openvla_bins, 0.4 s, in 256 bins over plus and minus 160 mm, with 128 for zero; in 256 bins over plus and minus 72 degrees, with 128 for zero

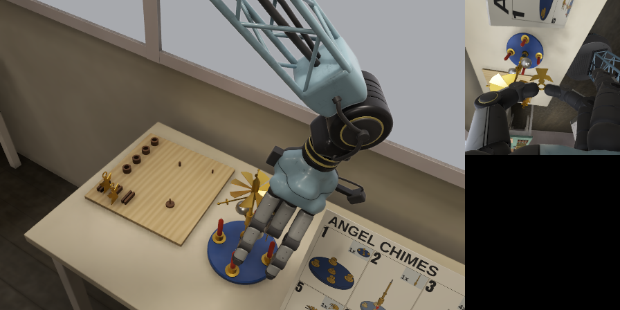R 72 113 728, -33 62 71, -32 63 -71, 9, tips 0 -19 158, 30 101 173, 0 13 160, -30 109 170. Camera 852, 9 -71 -70

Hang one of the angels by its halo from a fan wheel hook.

160 131 159 127 140 139 0 128 128 128 128 128 128 128 128 128 128 128 128
